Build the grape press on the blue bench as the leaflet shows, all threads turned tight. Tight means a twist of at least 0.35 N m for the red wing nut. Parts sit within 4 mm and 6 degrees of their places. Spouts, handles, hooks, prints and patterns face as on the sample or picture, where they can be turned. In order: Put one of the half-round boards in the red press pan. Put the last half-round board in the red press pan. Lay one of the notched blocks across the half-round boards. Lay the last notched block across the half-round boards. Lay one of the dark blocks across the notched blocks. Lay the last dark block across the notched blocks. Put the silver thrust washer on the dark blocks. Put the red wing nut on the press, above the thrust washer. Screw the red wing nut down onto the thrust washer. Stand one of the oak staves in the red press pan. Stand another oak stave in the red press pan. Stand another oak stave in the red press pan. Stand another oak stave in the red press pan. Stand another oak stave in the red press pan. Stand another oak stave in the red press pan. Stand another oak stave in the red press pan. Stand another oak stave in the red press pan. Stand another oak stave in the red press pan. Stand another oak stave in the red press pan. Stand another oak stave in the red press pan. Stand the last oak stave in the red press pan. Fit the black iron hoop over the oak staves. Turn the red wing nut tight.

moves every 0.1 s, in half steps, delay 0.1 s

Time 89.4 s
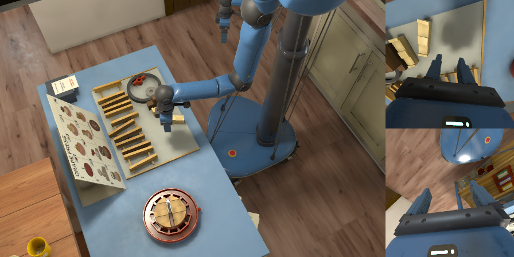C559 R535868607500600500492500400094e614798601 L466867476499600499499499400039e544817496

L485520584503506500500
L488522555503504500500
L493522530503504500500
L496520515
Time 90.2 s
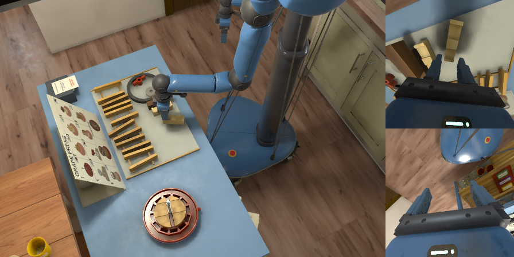C559 R535868607500600500492500400094e614798601 L463875493500600500494500400039e543817497

hold
hold
L499508502
L499516502
L497526500
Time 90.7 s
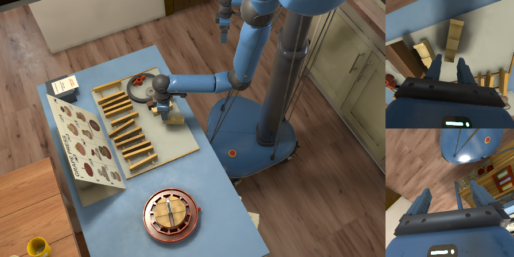C559 R535868607500600500492500400094e614798601 L463876493500600500494500400039e543817497

L497534500
L500532500
L500526500499500502461
L500518500
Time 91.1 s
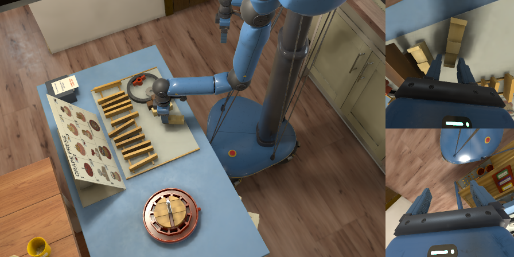C559 R535868607500600500492500400094e614798601 L463883493500600500494500400039e542817497

L500510500500500500500
L500504500
hold
hold
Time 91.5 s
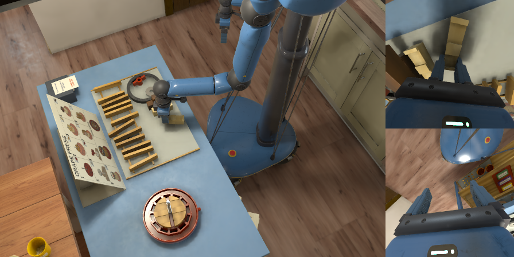C559 R535868607500600500492500400094e614798601 L463885493500600500494500400027e542816497

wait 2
L504498498
L508494494500496500500
L520488480500482500500
L532480459500464500500
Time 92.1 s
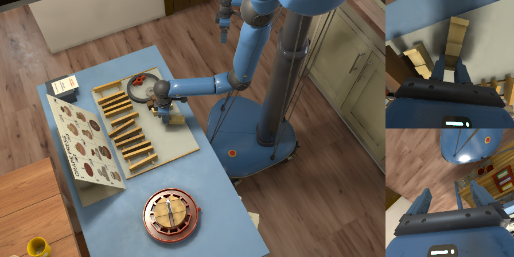C559 R535868607500600500492500400094e614798601 L464884493500600500495500400026e543817497

L544472432500446500500
L552466410500432500500
L554464399500426500500
L550466393498426499500
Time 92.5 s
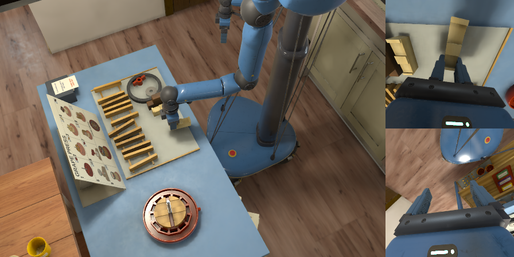C559 R535868607500600500492500400094e614798601 L472879479499600501533501406026e550817498

L547468391500428497500
L545468387500430497500
L544468385498430499500
L541470383498428499500
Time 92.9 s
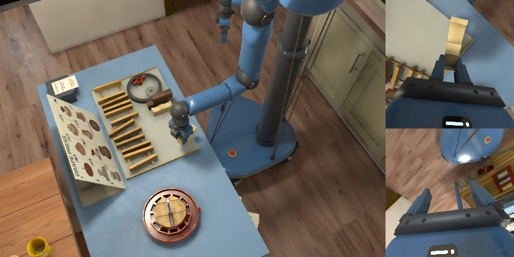C559 R535868607500600500492500400094e614798601 L483871455499600501577501437026e550817498

L538472383498428499500
L537470382498428499500
L534472382498428499500
L532474381500428497500
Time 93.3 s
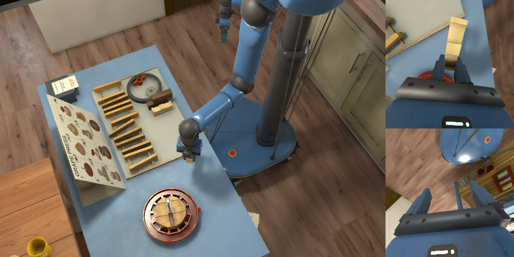C559 R535868607500600500492500400094e614798601 L492865430499600500599501486026e544816490

L529474381498426499500
L525474383500426500500
L521478385500424500500
L517480386498422499500
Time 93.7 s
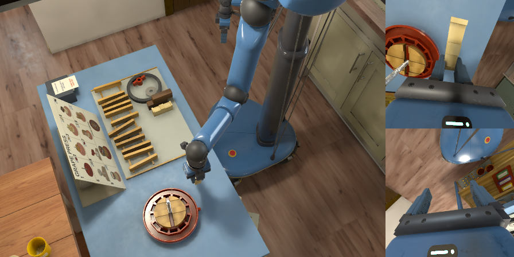C559 R535868607500600500492500400094e614798601 L498860404500600501591500541026e537812473

L512482390498418499500
L504486396500416500500
L490494406499414502500
L476502420497412500500
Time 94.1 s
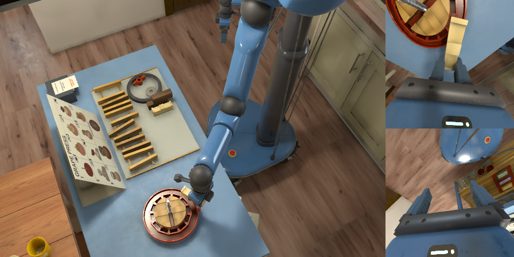C559 R535868607500600500492500400094e614798601 L501856380500600501550499586026e531803453

L450516450498416499500
L430528483498426499500
L430530509497452500500
L441526524499478502500
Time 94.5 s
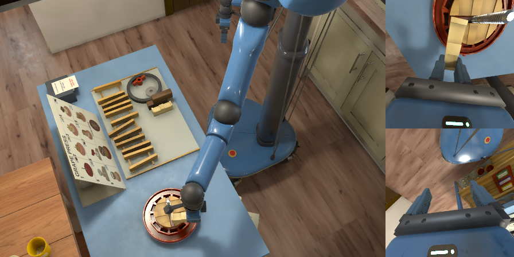C559 R535868607500600500492500400094e614798601 L492860369501600501490499599026e524792441

L458520525
L472512518
L483508511
L491506505
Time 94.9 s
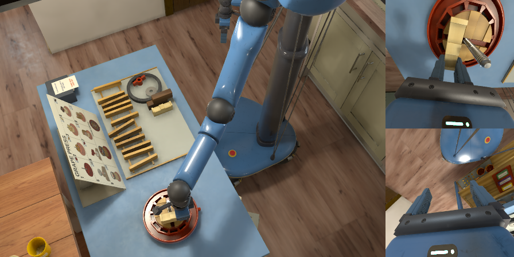C559 R535868607500600500492500400094e614798601 L482864373500600500480500598026e520791442

L496502502
L499500502500498500500
hold
hold
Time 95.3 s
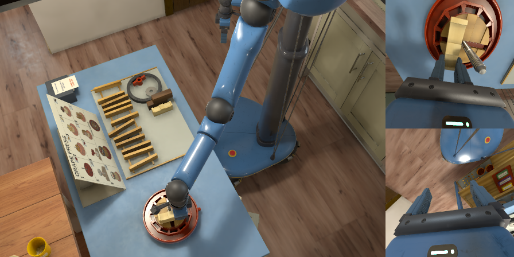C559 R535868607500600500492500400094e614798601 L481865374500600500480500598026e519791442

hold
L497498500500500503500
L497496500499500504500
L497496500498500509500
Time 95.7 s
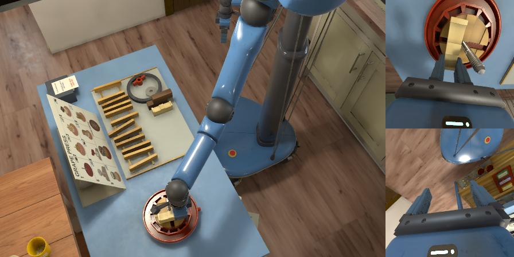C559 R535868607500600500492500400094e614798601 L480865374499600500479500598026e519791442

L500498500498500509500
hold
L500498500500500503500
L500500500
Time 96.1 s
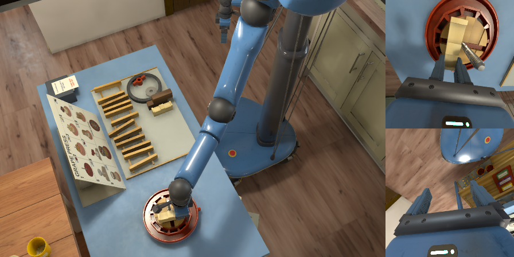C559 R535868607500600500492500400094e614798601 L480865374494600499479500598026e521793444

hold
hold
hold
L500504503
L499510504
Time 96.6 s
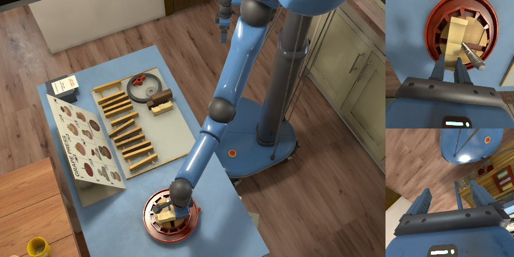C559 R535868607500600500492500400094e614798601 L480865374494600499479499598026e521793444

L499518507
L499522507
L499520504
L500512500
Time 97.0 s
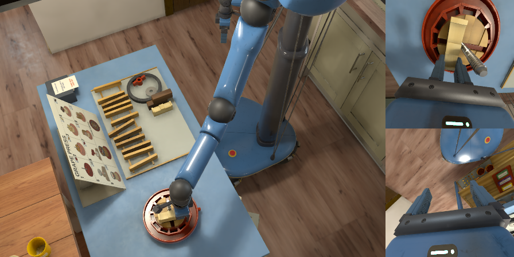C559 R535868607500600500492500400094e614798601 L480869375494600499479499598026e521793444

hold
hold
L500500500
hold
hold
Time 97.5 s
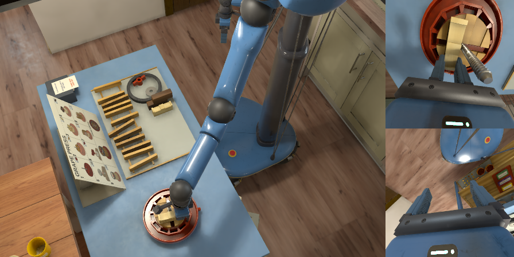C559 R535868607500600500492500400094e614798601 L480871375494600499479500598026e521793444

L500500500500500500510
L500500500500500500508
hold
hold
L500498500
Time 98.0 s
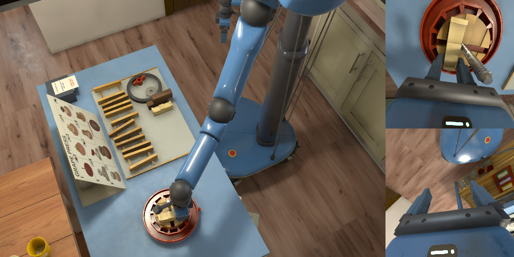C559 R535868607500600500492500400094e614798601 L480871375494600499479500598036e521793444

L500490500
L502478501
L503452503
L504426508
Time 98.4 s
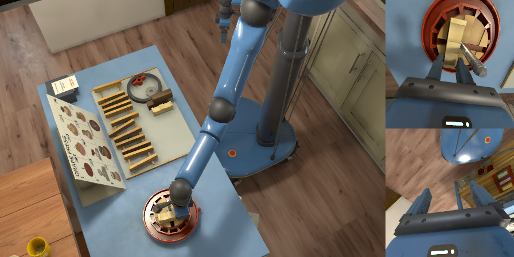C559 R535868607500600500492500400094e614798601 L480867375494600499479500598034e521794444

L505406525498504499500
L507402550498508499500
L501426579496528499500
L491460604493550499500
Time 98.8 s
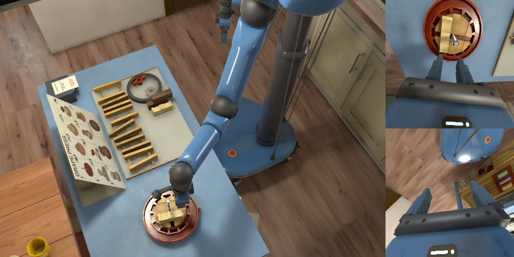C559 R535868607500600500492500400094e614798601 L481847382494600497485502599034e524799451

L482492615491564498500
L476510616491570498500
L474520614493570496500
L471526612493570496500
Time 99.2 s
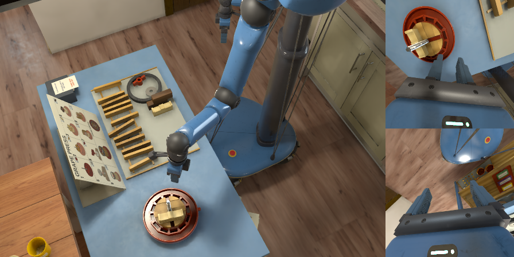C559 R535868607500600500492500400094e614798601 L477846407493600493532509594034e528809469

L468528609494572498500
L468530609495572496500
L470532608498570496500
L468534606498570496500
